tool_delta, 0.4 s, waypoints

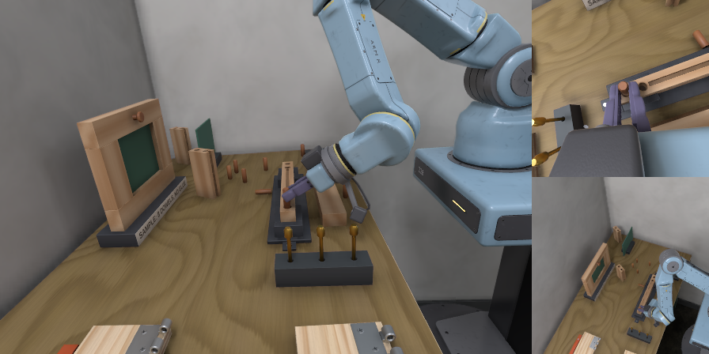R 23 243 515, -80 57 21, 25 0 97, 11. Base. Camera 328, -3 37 93, 100 9 0

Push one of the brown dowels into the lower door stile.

R492500506499499500489
